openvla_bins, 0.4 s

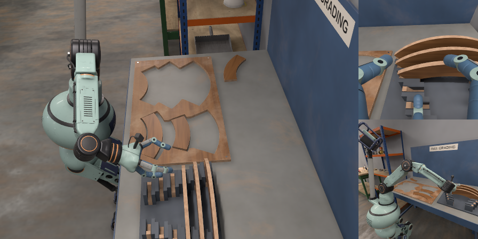R -47 142 1299, 93 23 30, -13 94 -33, 92, tips 0 -54 146, 47 27 146, -48 27 146. Base. Camera 1115, -5 -76 -65

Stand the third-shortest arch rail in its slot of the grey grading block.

115 86 195 129 75 191 166 128 128 128 128 128 128 128 128 128 128 128 128
